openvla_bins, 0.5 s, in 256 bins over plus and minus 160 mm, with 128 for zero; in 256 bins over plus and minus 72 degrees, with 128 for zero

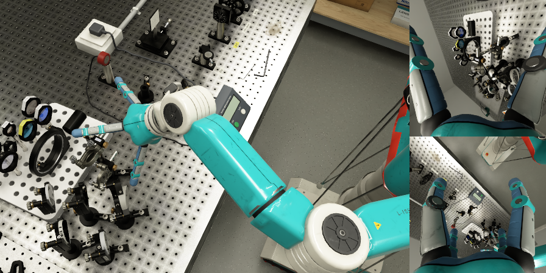R 251 -336 725, -4 49 87, -43 78 -46, 126, tips 0 -73 123, 72 0 123, 0 72 123, -72 0 123. L -170 -9 770, -67 16 72, 72 -6 69, 126, tips 0 104 100, 102 0 102, 0 -104 100, -104 0 100. Camera 963, 4 -49 -87

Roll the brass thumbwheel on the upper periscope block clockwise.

128 128 128 128 128 128 255 128 128 128 128 128 128 128 128 128 128 128 128 83 138 112 138 110 126 255 128 128 128 128 128 128 128 128 128 128 128 128
